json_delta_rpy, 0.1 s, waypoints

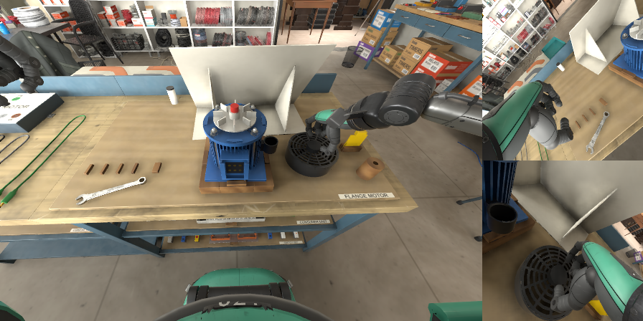R 468 -232 76, 0 0 -100, 96 26 0, 30, tips 16 16 107, 16 78 108, 6 43 74, -10 40 66, -21 39 60. L 380 325 274, -1 0 -100, -98 18 1, 13, tips 17 -27 106, 18 -67 108, 6 -43 74, -10 -40 66, -22 -39 59. Base. Head -2 43. Camera 145 -3 410, 62 -2 -78, -3 -100 0

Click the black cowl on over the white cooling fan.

{"right": {"position": {"x": 0.5, "y": -0.7, "z": -18.7}, "rotation": {"roll": 0.0, "pitch": -0.3, "yaw": -0.5}, "thumb": {"thumb_x": -0.1, "thumb_y": -0.2, "thumb_z": -0.1}, "index": {"index_x": 0.0, "index_y": -0.6, "index_z": 0.0}, "middle": {"middle_x": -0.1, "middle_y": 0.1, "middle_z": -0.4}, "ring": {"ring_x": -0.1, "ring_y": 0.1, "ring_z": -0.5}, "little": {"little_x": 0.2, "little_y": 0.0, "little_z": 0.1}}, "left": {"thumb": {"thumb_x": -0.1, "thumb_y": 0.2, "thumb_z": 0.1}, "index": {"index_x": 0.0, "index_y": 0.1, "index_z": -0.1}, "middle": {"middle_x": -0.1, "middle_y": -0.1, "middle_z": -0.7}, "ring": {"ring_x": 0.0, "ring_y": -0.1, "ring_z": -0.4}, "little": {"little_x": 0.1, "little_y": 0.0, "little_z": 0.1}}, "base": {"forward": 0.8, "left": 0.8, "turn_left": 0.0}}
